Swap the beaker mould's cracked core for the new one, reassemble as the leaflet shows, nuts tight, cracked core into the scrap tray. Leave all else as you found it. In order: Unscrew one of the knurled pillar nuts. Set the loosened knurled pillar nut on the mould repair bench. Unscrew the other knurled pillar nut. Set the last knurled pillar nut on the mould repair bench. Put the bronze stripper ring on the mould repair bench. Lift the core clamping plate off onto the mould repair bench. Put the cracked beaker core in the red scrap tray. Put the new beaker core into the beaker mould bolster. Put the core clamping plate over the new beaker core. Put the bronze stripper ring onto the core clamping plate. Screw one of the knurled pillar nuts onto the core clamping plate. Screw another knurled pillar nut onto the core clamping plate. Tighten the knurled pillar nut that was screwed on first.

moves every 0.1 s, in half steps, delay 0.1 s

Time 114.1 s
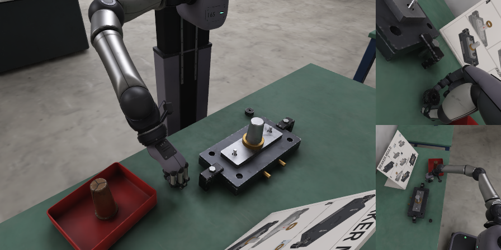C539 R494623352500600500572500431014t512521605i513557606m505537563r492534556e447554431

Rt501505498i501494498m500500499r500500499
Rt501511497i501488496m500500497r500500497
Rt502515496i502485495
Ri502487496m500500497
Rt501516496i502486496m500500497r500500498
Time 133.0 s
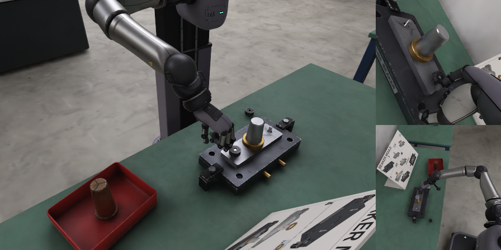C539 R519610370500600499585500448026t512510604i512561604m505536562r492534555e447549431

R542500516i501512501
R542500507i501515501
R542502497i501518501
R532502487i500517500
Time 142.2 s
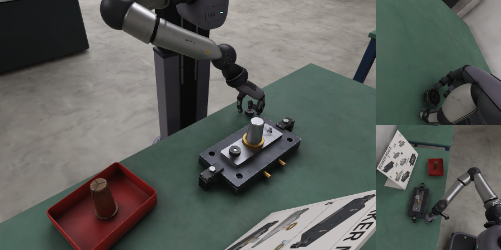C539 R549623421500600500598500480027t512512604i513567606m505536562r492534555e457550426

hold
Rt501508501i500492500
Rt501512501i500488500
Rt500512500i500488500
Rt500504499i500497499
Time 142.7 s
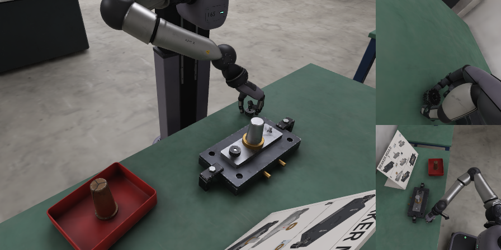C539 R549623421500600500598500480014t513520605i513557606m505536562r492534555e457550426

Rt500506498i500493498m500500499
Rt501511497i502487496m500500497r500500498
Rt501515496i502484495
Rt501515496m500500497r500500497
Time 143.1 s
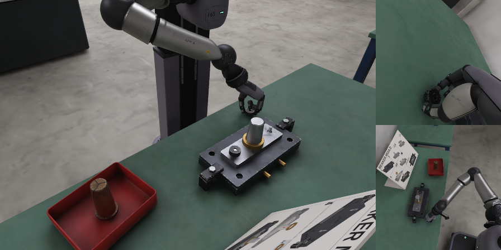C539 R549623421500600500598500480012t513521604i513556605m505537560r492534554e457550426

Rt501516496m500500497
Rr500500498
R502488501m500500497r500500498
R502472497
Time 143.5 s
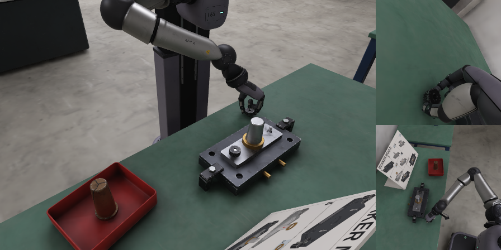C539 R549623421500600500598500480012t513521604i512556605m506537557r492534551e457550426

R505448480500498500500m500500497r500500498
R510428457500496500500
R514416431500494500500m500500498r500500498e504470500
R519416413500492500500e514476497
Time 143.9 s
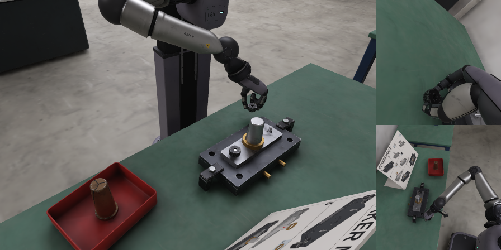C539 R550613415500600500598500481012t513521604i512556605m506537554r492534549e457545426

R520430395500490500500e527490491
R524452381500488500500m500501499r500501499
R525476384500490500500
R522496400500492500500
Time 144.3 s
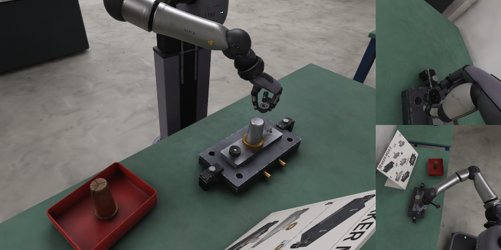C539 R553604397500600500599500487013t513521604i512556605m506537553r492535548e463544424

R514504431498494499500
R507504462r500501499
hold
hold
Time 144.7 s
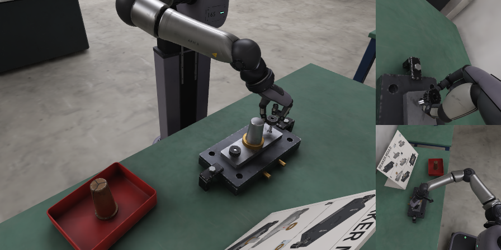C539 R555605388500600500599500490013t513521604i512556605m506538553r492536547e468546423

R502498501
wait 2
R501504503
R501508503
R501514503502500501500
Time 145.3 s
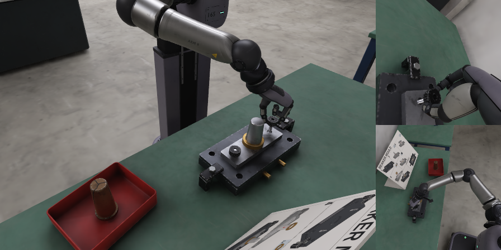C539 R555606387500600500599500489013t513521604i512556605m506538553r492536547e468546423

R502516501
R502518501500502500500
R501518503500506500500
R501514503500520500500
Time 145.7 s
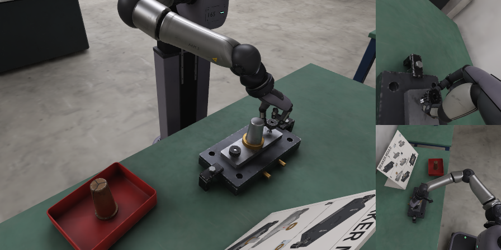C539 R555609387500600500599500489013t513521604i512556605m506538553r492536547e469547422

R501506503500534500500
R501500503500544500500e493478503
R501500503500546500500
R501500503500548500500
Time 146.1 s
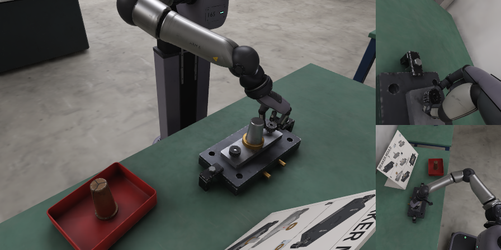C539 R555610387500600501596501471013t511521604i512556605m506538553r492536547e468544423

R501500503500546500500
R501498503498534499500
hold
hold
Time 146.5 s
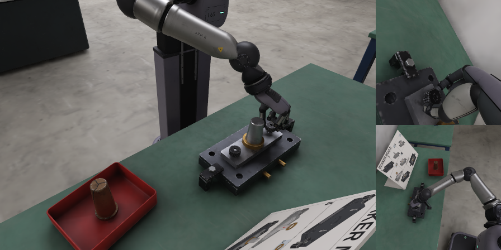C539 R555610387500600500587500450013t511522604i512556605m506538553r492536547e469541423

hold
Rt504516496
hold
Rt502508498i501492498
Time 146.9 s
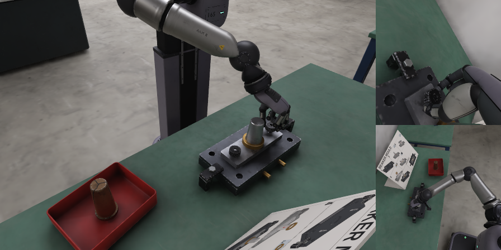C539 R555610387500600500586500448012t512522604i512556605m506538553r492536547e469541423

Rt499500500i500499500
R501498503499500502500t499498500i500501500
R500498504494500506500t499497500i500503500
R496498507488500509500t500496500i500503500
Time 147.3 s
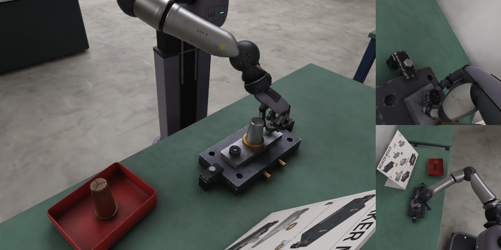C539 R555610387499600499586500448016t511519605i512558605m506538553r492536547e469540423

R493498512478500512500t500492500i500508500m500499502r500499502
R487496518473500516500t501491500i500511500m500499506r500499504
R480494521471500517500i500511500m500499507r500498505
R473494516474500515500i500505500m500499506r500499505
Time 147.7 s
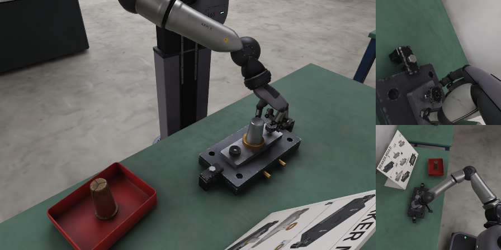C539 R553610389491599486586501449029t512511605i512570605m506536558r492534550e469538424

R469494504t501499500m500500504r500499505
R462496497i501496500
R456498499i500492500m500501502
R460498508i500488501
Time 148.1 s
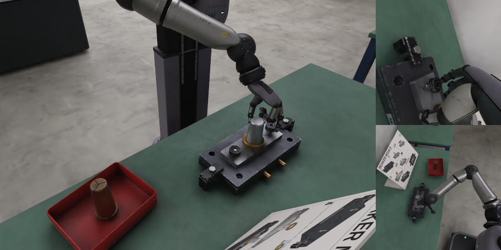C539 R548609389488597479586500448035t512510605i512579604m506536562r492533555e465537425

R475498522i501486501
R499498528i502486501e490510501
R524500526i503490500e510508495
R536500522e524504491
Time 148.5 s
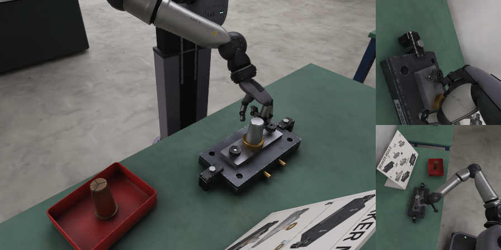C539 R545609391488597479585500448027t513510605i512562605m506537562r492533555e462538425

R538502521i502501500e529498492
R539502517i501507501
R544502508i500512501
R538502495500500500500i499514501
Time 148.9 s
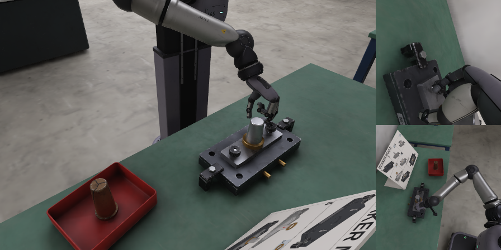C539 R551609394487597479586500448024t513510605i514557604m506537562r492533555e467538424

R524500484i499516501
R501500479i499511500
R481498481i499502500
R470498484i499497500
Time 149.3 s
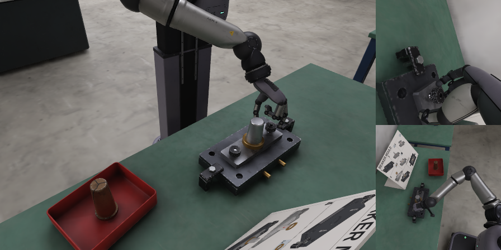C539 R553609391488597479586500448032t513510605i513573605m506537562r492533555e469538424

R469498486
R462500488i499492500
R455500496i499489500
R460500508i499486500
